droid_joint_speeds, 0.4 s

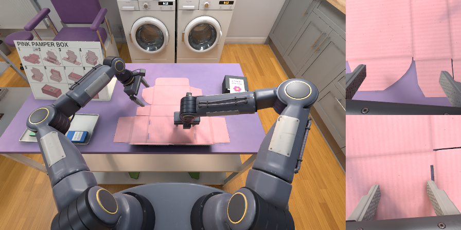R joints 20 65 55 112 -97 68 87, 461 -61 17, 28 0 -96, 0 -100 0, 69. L joints 36 78 80 71 -74 78 -68, 608 147 68, 8 -42 -90, -98 13 -15, 110. Torso joints 490. Base. Head 0 55. Camera 43 0 693, 57 0 -82, 0 -100 0

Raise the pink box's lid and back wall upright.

[0.00, 0.01, -0.01, 0.00, -0.02, -0.01, 0.01, 0.37, -0.92, 0.14, -0.42, -1.27, -0.27, 0.58, 0.32, 0.00, 0.006, 0.000, 0.000, 0.000, 0.00, 0.00]
